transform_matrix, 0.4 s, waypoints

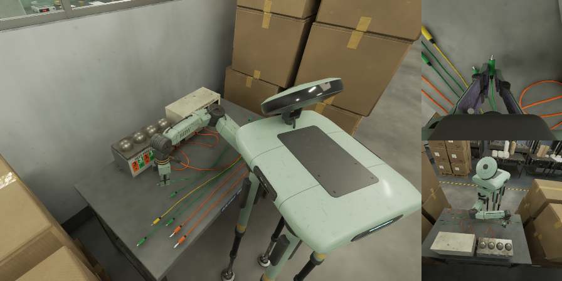R 376 444 74, 0 5 -100, 100 1 0, 11. Base. Camera -331 499 952, 69 -28 -67, -36 -93 3
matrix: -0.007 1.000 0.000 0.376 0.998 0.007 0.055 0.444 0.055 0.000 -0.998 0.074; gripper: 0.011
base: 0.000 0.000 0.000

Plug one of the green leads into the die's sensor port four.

matrix: 0.291 0.957 0.013 0.421 0.955 -0.292 0.051 0.418 0.053 -0.002 -0.999 0.135; gripper: 0.000
